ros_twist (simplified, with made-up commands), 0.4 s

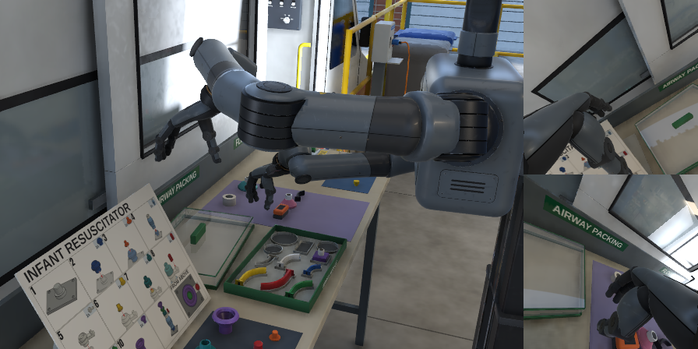R 528 -375 924, 6 -3 -100, 83 -56 6, 40, tips 17 18 124, 26 75 125, 6 75 125, -13 40 67. L 606 -8 1181, 0 0 -100, -100 0 0, 96, tips 17 13 122, 29 -106 123, 6 -107 125, -18 -107 121. Camera 185 1162 1624, 20 -91 -37, -97 -23 3

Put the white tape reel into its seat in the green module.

right_twist: {linear: {x: 0.175, y: -0.149, z: -0.001}, angular: {x: -0.01, y: 0.03, z: 0.10}}
right_gripper: {position: 0.040}
right_thumb: {thumb_x: 0.000, thumb_y: 0.000, thumb_z: 0.000}
right_index: {index_x: 0.000, index_y: 0.000, index_z: 0.000}
right_middle: {middle_x: 0.000, middle_y: 0.000, middle_z: 0.000}
right_ring: {ring_x: 0.000, ring_y: 0.000, ring_z: 0.000}
left_twist: {linear: {x: 0.000, y: 0.000, z: 0.000}, angular: {x: 0.00, y: 0.00, z: 0.00}}
left_gripper: {position: 0.096}
left_thumb: {thumb_x: 0.000, thumb_y: 0.000, thumb_z: 0.000}
left_index: {index_x: 0.000, index_y: 0.000, index_z: 0.000}
left_middle: {middle_x: 0.000, middle_y: 0.000, middle_z: 0.000}
left_ring: {ring_x: 0.000, ring_y: 0.000, ring_z: 0.000}
